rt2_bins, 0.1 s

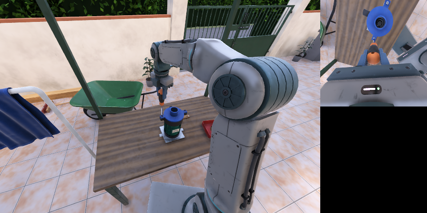R 500 211 380, 4 -1 -100, -64 -77 -2, 31. Base. Head 7 42. Camera 6 160 750, 73 9 -67, 12 -99 0

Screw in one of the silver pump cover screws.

0 129 129 128 130 127 85 255 128 128 128 128 128
